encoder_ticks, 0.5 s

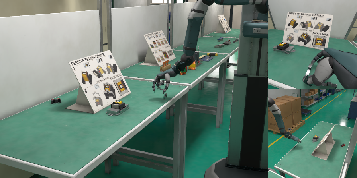R joints 69 78 93 -38 51, 309 -545 76, 55 -14 -82, -30 -95 -4, 34, tips 15 14 124, 15 81 125, 6 44 64. Torso joints 871. Base. Camera 2117 -177 608, -92 -27 -28, -28 96 0
2832,2935,3106,1612,2626,34,15,14,124,15,81,125,6,44,64,871,0,0,2048

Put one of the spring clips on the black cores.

2901,2798,3346,1596,2626,19,16,33,121,16,63,122,6,45,63,871,0,0,2048
